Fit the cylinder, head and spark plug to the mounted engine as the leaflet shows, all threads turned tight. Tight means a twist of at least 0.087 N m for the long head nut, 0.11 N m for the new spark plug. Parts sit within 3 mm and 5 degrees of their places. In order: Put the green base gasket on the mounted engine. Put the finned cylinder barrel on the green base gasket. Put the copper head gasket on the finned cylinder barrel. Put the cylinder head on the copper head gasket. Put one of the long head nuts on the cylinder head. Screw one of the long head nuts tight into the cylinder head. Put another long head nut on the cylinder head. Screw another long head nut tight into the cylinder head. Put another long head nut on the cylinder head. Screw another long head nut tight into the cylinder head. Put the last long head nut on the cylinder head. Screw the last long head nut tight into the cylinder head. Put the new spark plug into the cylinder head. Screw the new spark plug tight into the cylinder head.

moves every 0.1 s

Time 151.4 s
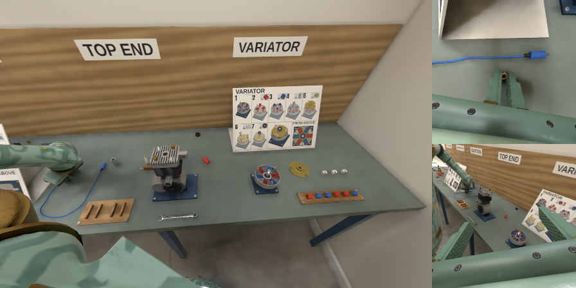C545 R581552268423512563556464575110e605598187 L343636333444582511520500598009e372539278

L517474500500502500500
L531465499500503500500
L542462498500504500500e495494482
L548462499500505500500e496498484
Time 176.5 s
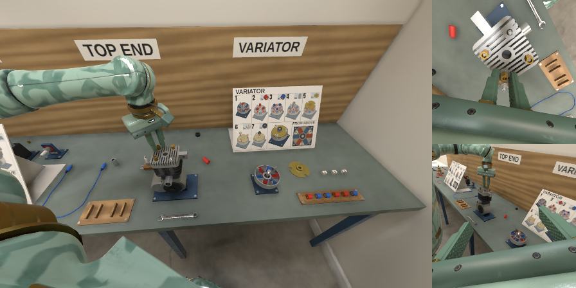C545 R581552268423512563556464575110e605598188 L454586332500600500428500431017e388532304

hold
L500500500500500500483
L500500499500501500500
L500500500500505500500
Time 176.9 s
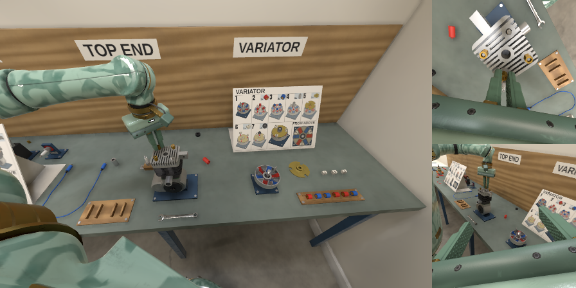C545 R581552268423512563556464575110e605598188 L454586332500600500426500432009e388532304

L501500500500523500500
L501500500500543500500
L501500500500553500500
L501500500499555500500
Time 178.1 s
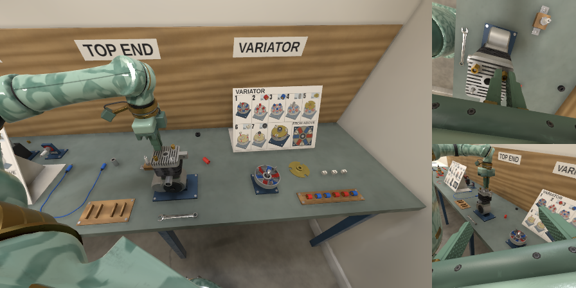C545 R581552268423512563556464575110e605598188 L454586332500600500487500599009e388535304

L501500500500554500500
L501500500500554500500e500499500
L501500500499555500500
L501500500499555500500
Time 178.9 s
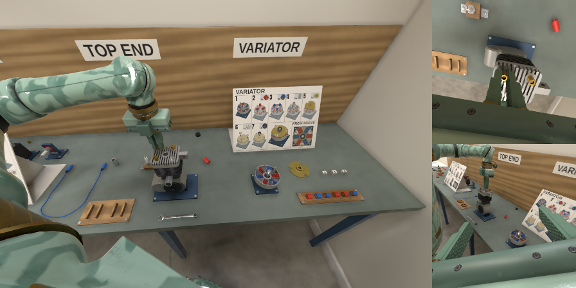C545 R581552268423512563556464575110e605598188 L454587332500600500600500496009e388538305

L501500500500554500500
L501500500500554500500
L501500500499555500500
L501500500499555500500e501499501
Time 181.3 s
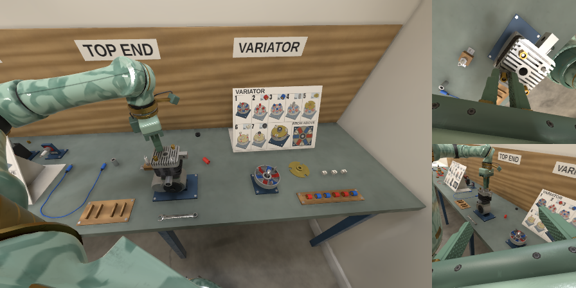C545 R581552268423512563556464575110e605598187 L454587333500600500556500417017e388539304

L500499499501443500500
L500500500501443500500
L500500500500443500500
L500499500500442500500
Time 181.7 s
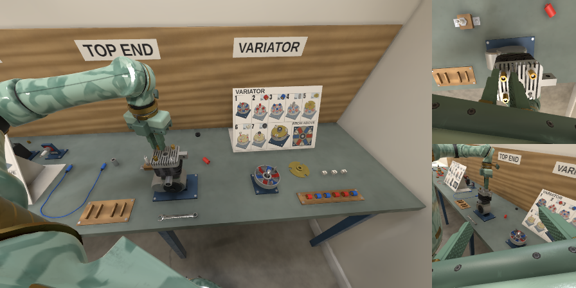C545 R581552268423512563556464575110e605598187 L454587333500600500599500490017e388538304

L500499499500443500500
L500499499500443500500
L500500500500443500500
L500500500500443500500e499494500
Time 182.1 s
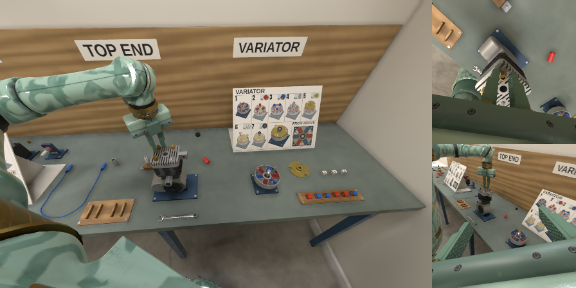C545 R581552268423512563556464575110e605598187 L454587333500600500572500569017e388537305

L500500500501443500500
L500499500501443500500
L499499499500443499500
L499500499500443499500
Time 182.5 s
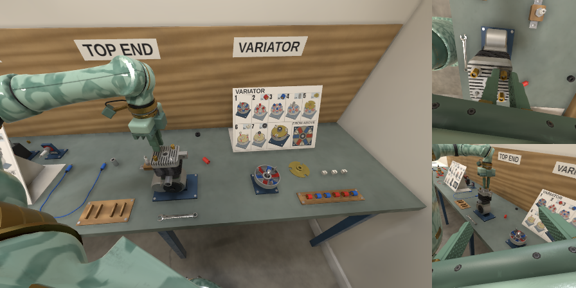C545 R581552268423512563556464575110e605598188 L454586332500600500494500600017e388535304

L500500499500443500500
L500499500500443500500
L500499500500443500500
L500500500500443500500
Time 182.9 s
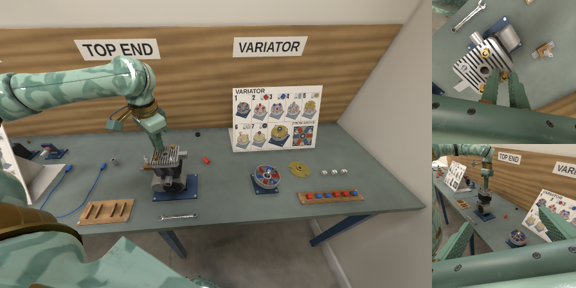C545 R581552268423512563556464575110e605598188 L454586332500600500420500560017e388535304

L500500500501443500500
L500500500501442500500
L500499499500443499500e498494499
L500499499500443499500
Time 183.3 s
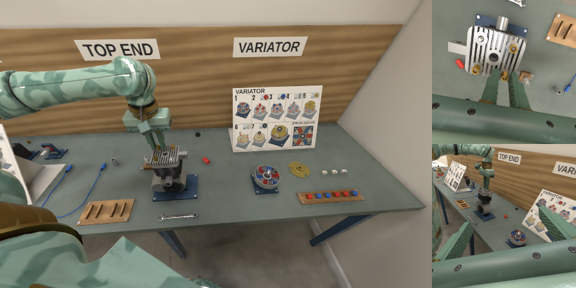C545 R581552268423512563556464575110e605598188 L454587332500600500403500477017e388533304

L499499500501447500500
L499500500501467500500
L500500500500488500500
hold
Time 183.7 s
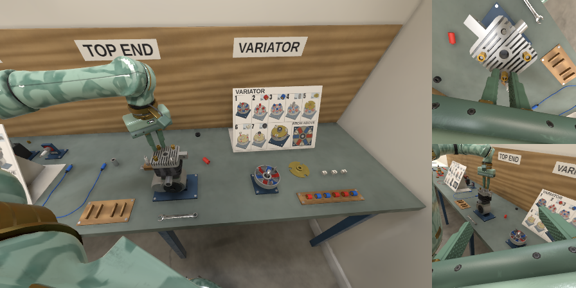C545 R581552268423512563556464575110e605598187 L454587333500600500420500440017e388533304

hold
L500500500500501500483
L500500500500506500500
L501500500500525499500
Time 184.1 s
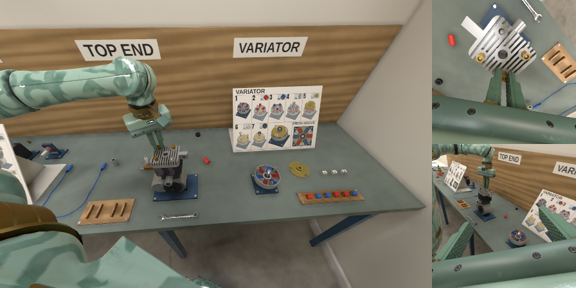C545 R581552268423512563556464575110e605598188 L454587333500600500415500447009e388533304

L501500500500546500500
L501500500500556500500
L501500500500558500500
L501500500500558500500
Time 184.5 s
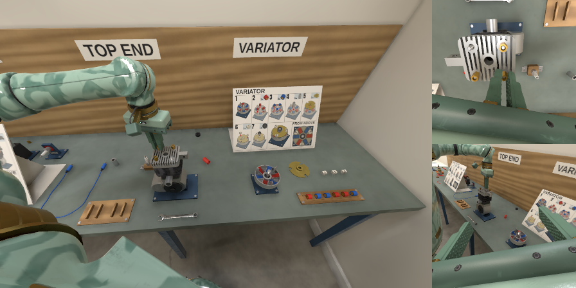C545 R581552268423512563556464575110e605598188 L454587333500600500404500527009e388534304

L501500500499558500500
L501500500499558501500
L501500500500558501500e500500501
L501500500500558500500
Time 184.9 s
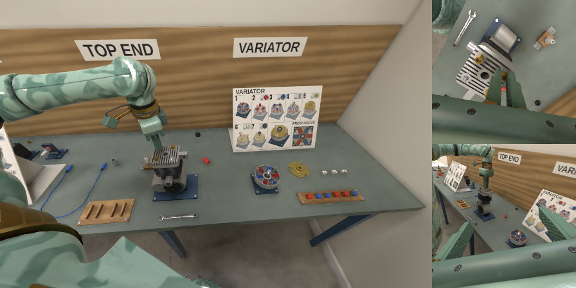C545 R581552268423512563556464575110e605598188 L454587332500600500459500591009e388535304

L501500500500558500500
L501500500500558500500
L501500500500558500500
L501500500500557500500
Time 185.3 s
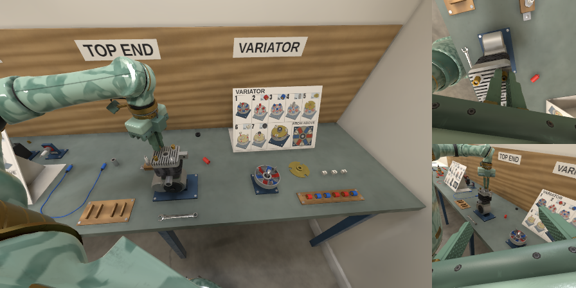C545 R581552268423512563556464575110e605598188 L454587332500600500543500590009e388536304

L501500500500557500500
L501500500500558500500
L501500500500558500500e500499500
L501500500500558500500
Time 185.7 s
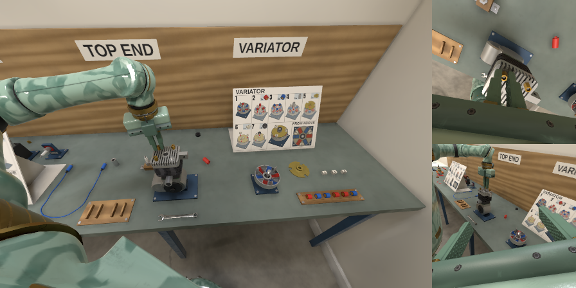C545 R581552268423512563556464575110e605598188 L454587333500600500597500525009e388537304

L501500500500558500500
L501500500500557501500
L501500500500557500500
L501500500499558500500
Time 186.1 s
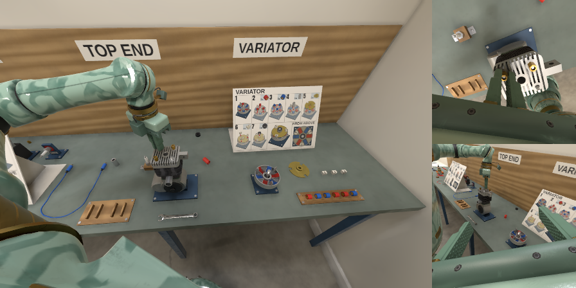C545 R581552268423512563556464575110e605598188 L454587333500600500582500442009e388539304

L501500500500558500500
L501500500500557500500
L501500500500553500500
L501500500500533500500
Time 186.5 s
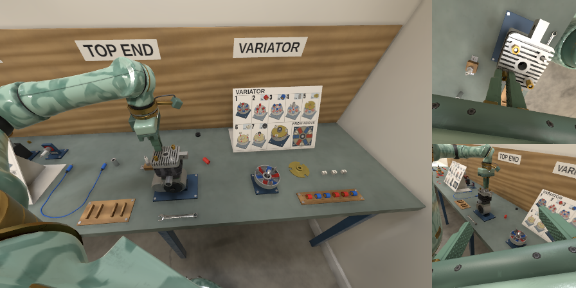C545 R581552268423512563556464575110e605598187 L454587333500600500516500401009e388540304

L501500500500512500500
hold
hold
L501500500500498500510
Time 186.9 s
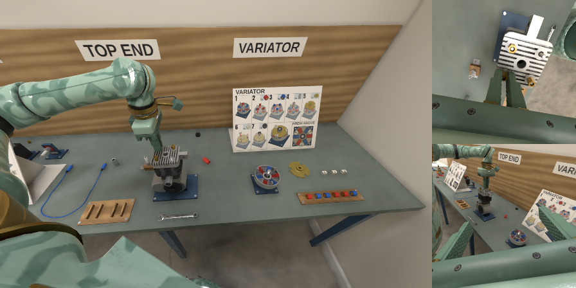C545 R581552268423512563556464575110e605598188 L454587333500600500511500401009e388540305

L501500500500494500508
L501500500500475500500
L500499500500455500500e501494501
L500499500500447499500
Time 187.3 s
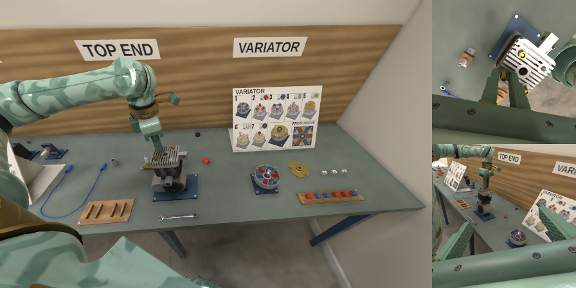C545 R581552268423512563556464575110e605598187 L454587333500600500555500416017e388539305

L500499500501446499500
L500500499500446500500
L500500499500445500500
L500500500500445500500
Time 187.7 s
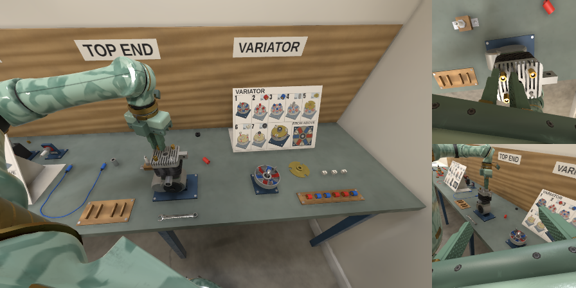C545 R581552268423512563556464575110e605598188 L454587332500600500596500474017e388538304

L500499500500446500500
L500499499500446500500
L500500499501449500500
L499500500500468500500
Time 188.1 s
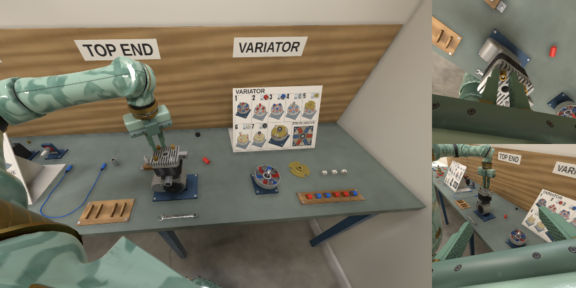C545 R581552268423512563556464575110e605598188 L454587332500600500583500556017e388537304

L499500500500489500500
hold
hold
L500499499500501500483
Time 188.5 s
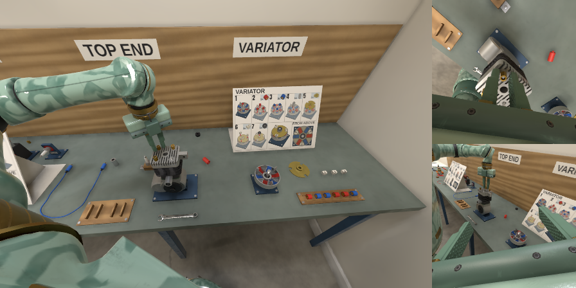C545 R581552268423512563556464575110e605598188 L454587332500600500580500559017e388537304

L500499499500504500500
L500500500500519500500
L500500500500536500500
L500500500500543500500e500499500
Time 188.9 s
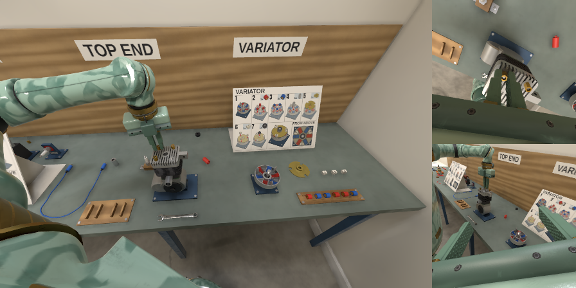C545 R581552268423512563556464575110e605598188 L454587332500600500596500526009e388538304

L500500500500543500500
L500500500500543500500
L500500500500543500500
L500500500500540501500
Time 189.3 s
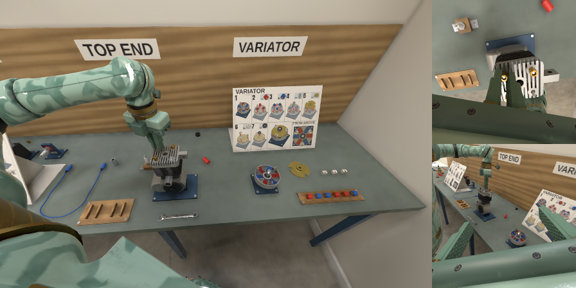C545 R581552268423512563556464575110e605598188 L454587332500600500593500463009e388538304

L500500500500536501500
L500500500500530500500
L500500500500523500500
L500500500500516500500
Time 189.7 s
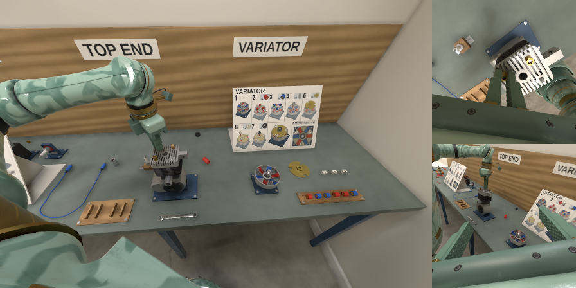C545 R581552268423512563556464575110e605598188 L454587332500600500570500429009e388539304

L500500500500511500500
L500500500500506500500
hold
hold
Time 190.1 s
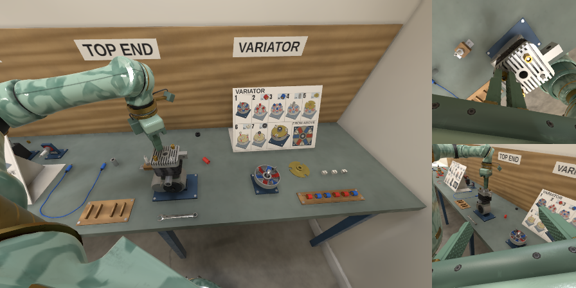C545 R581552268423512563556464575110e605598188 L454587332501600500565500424009e388539304

L500500500500501501525
hold
L500499500500500500500
L500499499
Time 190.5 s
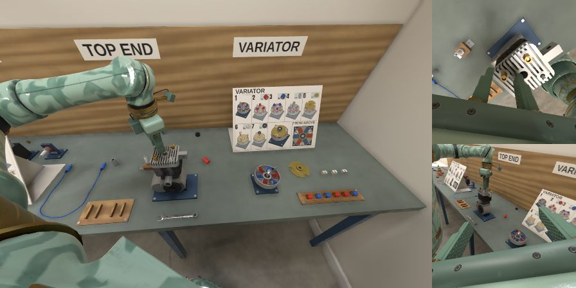C545 R581552268423512563556464575110e605598188 L454586332500600500565500424034e388539304

hold
hold
hold
L499490500500492500490
L498480500500483501500
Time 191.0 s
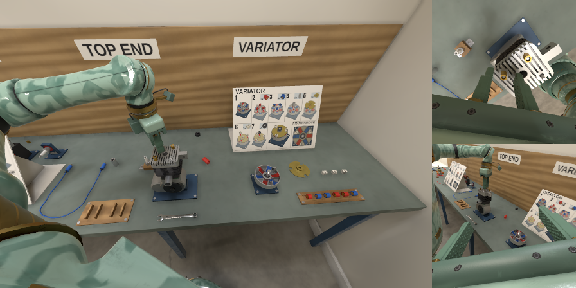C545 R581552268423512563556464575110e605598188 L453585332500600500568500427027e388538304

L497478501499473501500
L495481502498464501500
L492483504497461501500
L489485506497461501500
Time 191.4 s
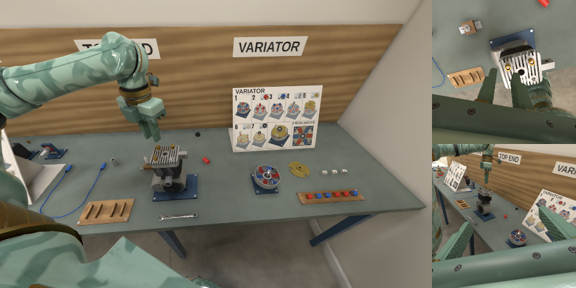C545 R581552268423511563556464575110e605598188 L451576333499600497595499468024e388535304

L487487506498460501500
L486489507498460501500
L485491508498461500500
L484492509498461499500
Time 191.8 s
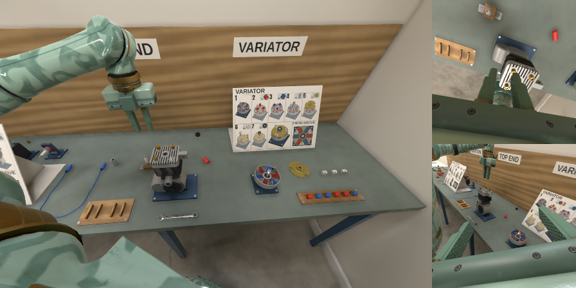C545 R581552268423511563556464575110e605598188 L445571337502600493596500527024e386534302

L484494509498460499500
L484495509498460498500
L485496509498461498500
L484496510498461498500
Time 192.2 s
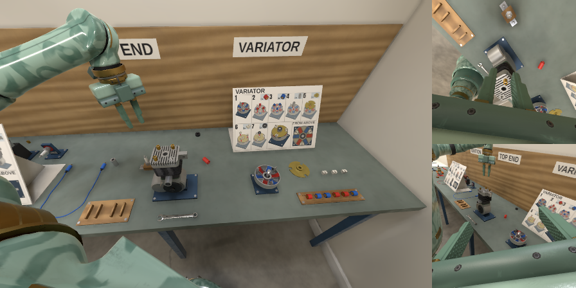C545 R581552268423511563556464575110e605598188 L438569341509599493563500577024e383534298

L484497510499461498500
L484497510500461498500
L484498511500461498500
L484498511500461497500
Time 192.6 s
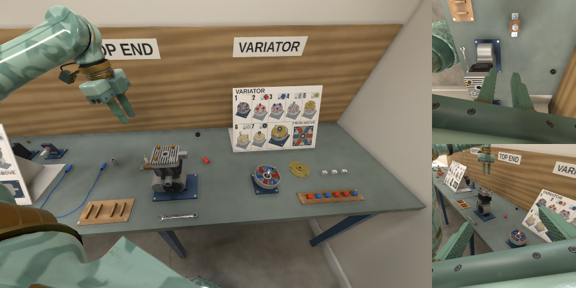C545 R581552268423512563556464575110e605598188 L432568345515599498516500599024e380536293

L483499511500460497500
L483499511501460498500
L482499512502461498500
L482499512502461498500
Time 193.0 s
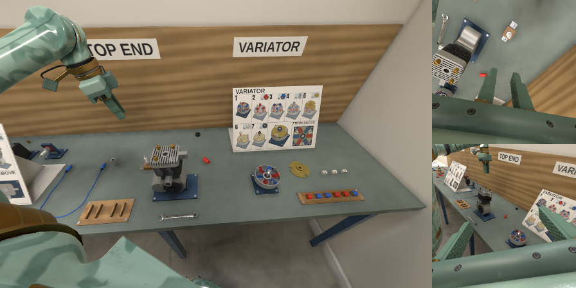C545 R581552268423512563556464575110e605598188 L423568351516598510450500587024e377537289

L482499511502461498500
L482500511502461498500
L481500511502461498500
L482499511502463499500
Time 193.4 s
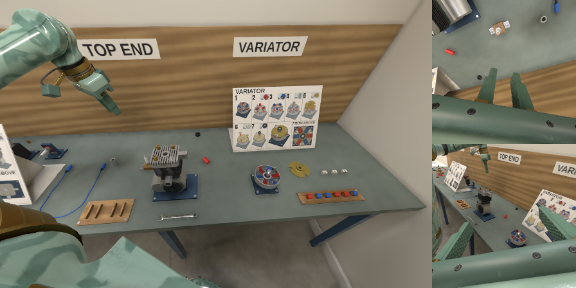C545 R581552268423512563556464575110e605598188 L415568356510597521410500543024e375537286

L489499506502477500500
hold
L500500500
hold
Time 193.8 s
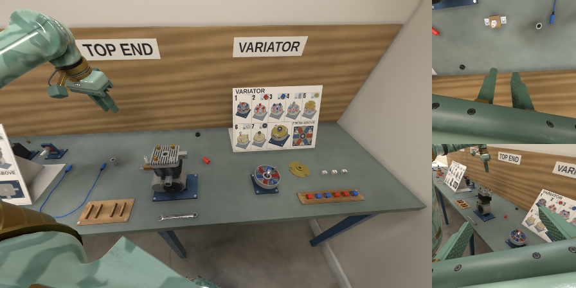C545 R581552268423512563556464575110e605598188 L412568357505597524403500524024e375537285

hold
B499501500
B498503499
B497505498
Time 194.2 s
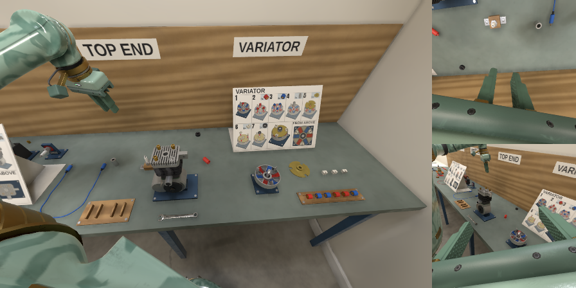C545 R581552268423511563556464575110e605598188 L412568357505597524403500524024e375537285

B495508498
B494510497
B493512497
B491514496
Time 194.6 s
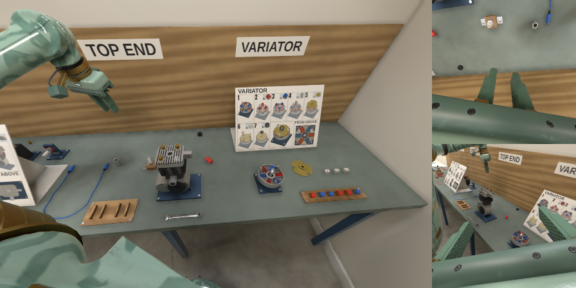C545 R581552268423511563556464575110e605598188 L412568357506597524403500524024e375537285

B490516495
B489517495
B488520495
B486522494
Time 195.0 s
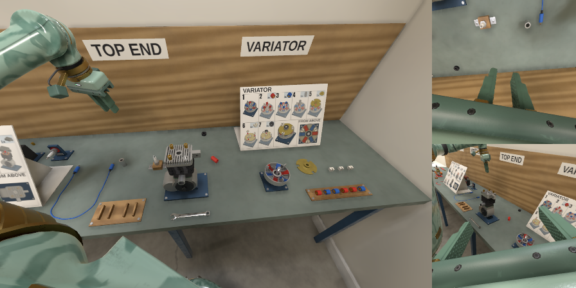C545 R581552268423511563556464575110e605598188 L412568357505597524403500524024e375537285

B485524493
B484525493
B483527493
B482529492
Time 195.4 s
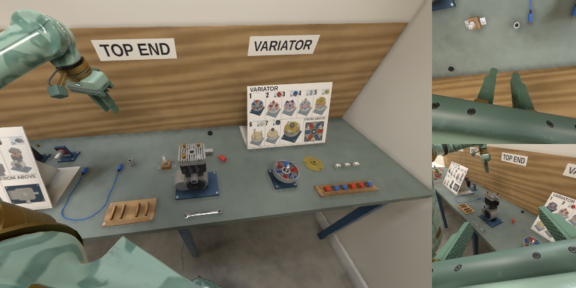C545 R581552268423512563556464575110e603598187 L412568357506597524403500524024e373537286

B481531491
B480532491
B480533491
B479535490
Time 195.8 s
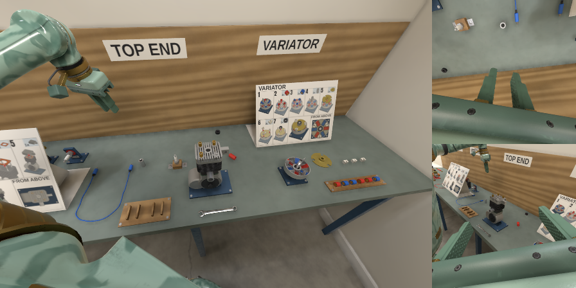C545 R581552268423511563556464575110e605598188 L412568357506597524403500524024e375537286

B478536490
B477537490
B476538489
B475540489
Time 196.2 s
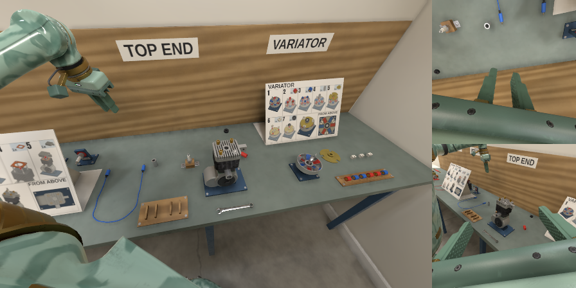C545 R581552268423511563556464575110e605598188 L412568357506597524403500524024e375537285

B475541489
B475541489
B475541488
B474542488
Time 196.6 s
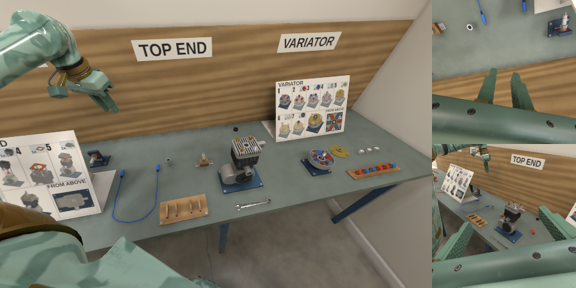C545 R581552268423512563556464575110e602598187 L412568357506597524403500524024e373537286

B474543488
B473543488
B473543488
B474543488
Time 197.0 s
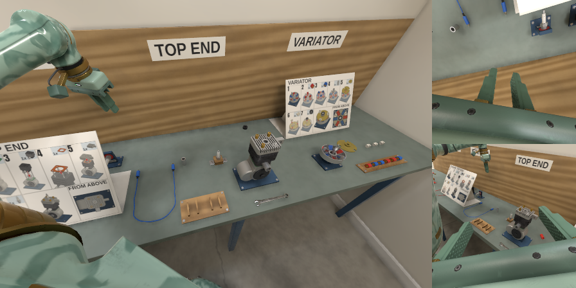C545 R581552268423512563556464575110e605598188 L412568357506597524403500524024e375537285

B474543488
B473543488
B473543488
B474543488
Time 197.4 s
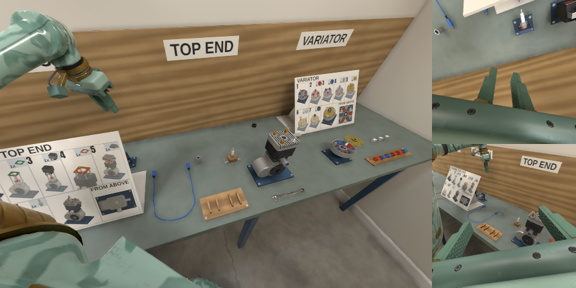C545 R581552268423511563556464575110e605598188 L412568357506597524403500524024e375537286

B474542488
B475541489
B475541489
B475540489
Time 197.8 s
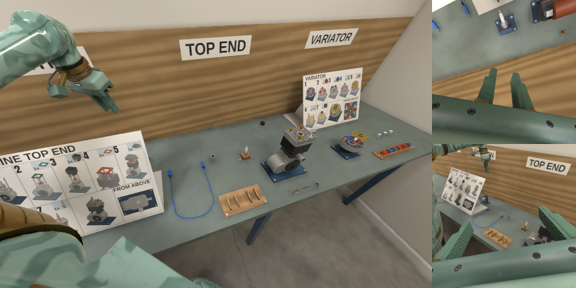C545 R581552268423511563556464575110e605598188 L412568357506597524403500524024e375537285

B476539489
B477538489
B477537489
B478536490
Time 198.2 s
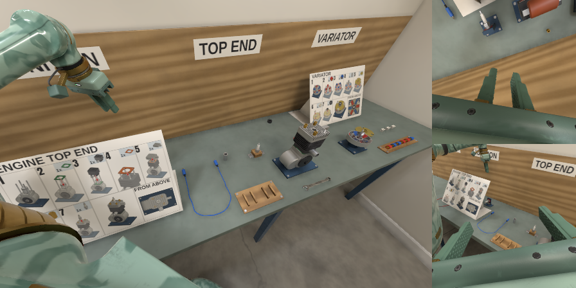C545 R581552268423512563556464575110e602598187 L412568357506597524403500524024e373537286

L500499499 B478535491
B479533491
B480531491
B482530491
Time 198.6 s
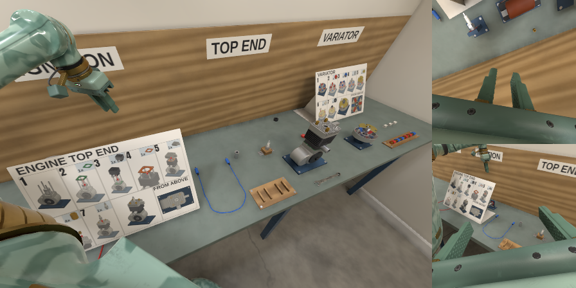C545 R581552268423512563556464575110e603598187 L412568357506597524403500524024e374537286

B483529492
B483527493
B484525493
B486523493
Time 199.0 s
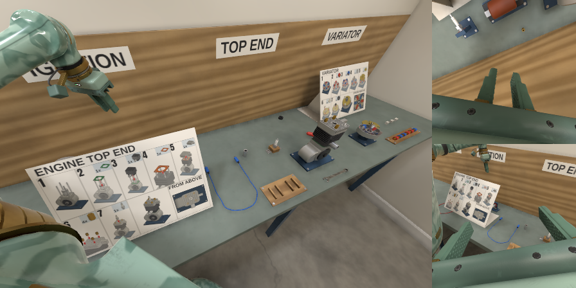C545 R581552268423512563556464575110e605598188 L412568357506597524403500524024e375537285

B487521494
B488520495
B489518495
B490515496
